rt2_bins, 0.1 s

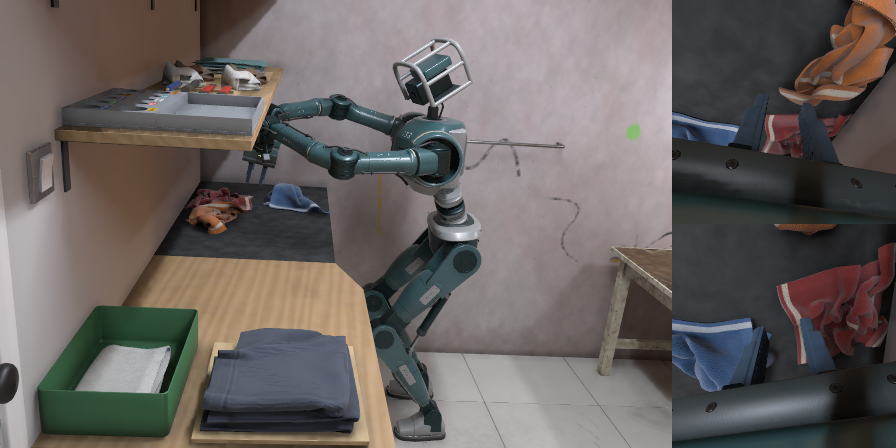R 634 -97 968, 21 0 -98, 98 2 21, 33. L 634 94 969, 20 -24 -95, 98 1 21, 33. Base. Camera 477 2217 1516, -6 -95 -31, -100 4 6

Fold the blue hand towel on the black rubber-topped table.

0 127 125 125 126 130 140 178 118 124 126 126 132 140 172 128 128 128
